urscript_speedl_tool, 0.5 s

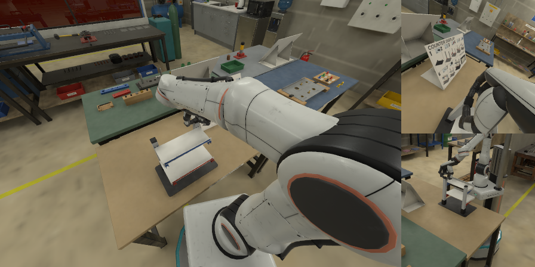R -22 495 500, -13 98 12, 82 5 56, 10, tips 25 43 155, 26 85 152, 9 64 89, -15 61 79, -31 60 72. Base. Head -11 49. Camera 756, 0 76 65, 100 0 0

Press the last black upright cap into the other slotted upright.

speedl(in_tool([-0.001, -0.001, -0.001, 0.00, 0.00, 0.00]), a=5)
rq_move(217)
set_thumb([-0.001, -0.018, 0.002])
set_index([-0.003, 0.021, 0.005])
set_middle([0.000, -0.002, 0.011])
set_ring([-0.001, -0.001, 0.003])
set_little([-0.001, -0.002, 0.004])
set_base([0.000, 0.000, 0.000])
set_head([0.00, 0.00])
